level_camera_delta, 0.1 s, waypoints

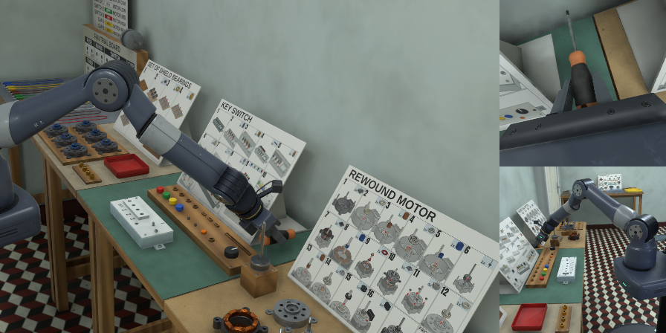R 120 699 1235, 56 74 36, 54 -1 -84, 33. Base. Camera 747, 3 38 92, 100 -8 0

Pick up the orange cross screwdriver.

R454474468500501501467 B500499500
